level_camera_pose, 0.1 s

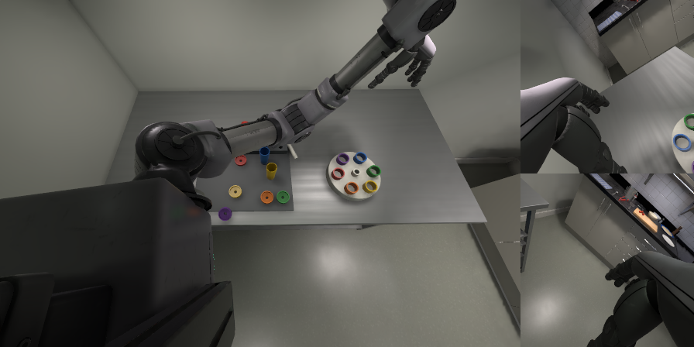R 379 391 -393, 0 100 0, 99 0 15, 96, tips 15 -12 123, 26 105 124, 5 106 125, -16 106 122, -40 102 103. L 363 342 425, 0 100 0, -99 0 -15, 96, tips 15 12 123, 26 -105 124, 5 -106 125, -16 -106 122, -40 -102 103. Base. Head 81 66. Camera 1530, 0 91 41, 100 0 0
R595598152500600500599500515096t500500500i500500500m500500500r500500500l500500500 L591586356500600500401500485096t500500500i500500500m500500500r500500500l500500500 B500500500 E500500

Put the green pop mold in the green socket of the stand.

B499479559
